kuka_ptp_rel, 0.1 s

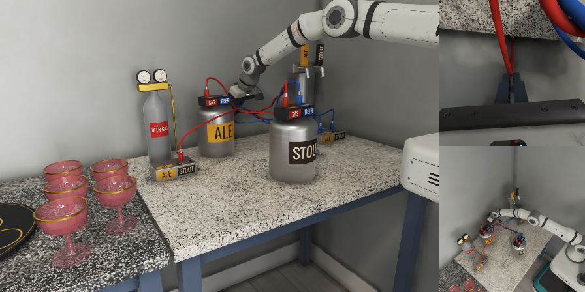R joints -15 72 43 -3 31 0, 896 222 124, 53 12 -84, -28 96 -4, 5. Torso joints 550. Camera -240 733 375, 89 -34 -31, -37 -93 -4

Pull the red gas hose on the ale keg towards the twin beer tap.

PTP_REL {A1 0.00, A2 -0.58, A3 0.29, A4 0.02, A5 0.27, A6 -0.02}
GRIP(5.5)
